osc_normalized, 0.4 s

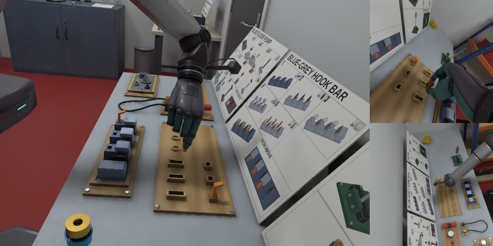R 549 122 87, -7 -9 -99, 23 -97 8, 0, tips 15 36 124, 16 58 125, 7 44 65, -10 40 58, -21 40 52. Camera 626 -427 424, -14 87 -47, 97 21 10

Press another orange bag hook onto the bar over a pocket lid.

[-0.566, 0.155, 0.001, -0.138, 0.123, 0.007, 1.00, 0.003, 0.006, 0.000, 0.000, 0.000, 0.000, 0.000, 0.004, -0.010, -0.006, 0.004, -0.004, -0.002, 0.006, -0.006]
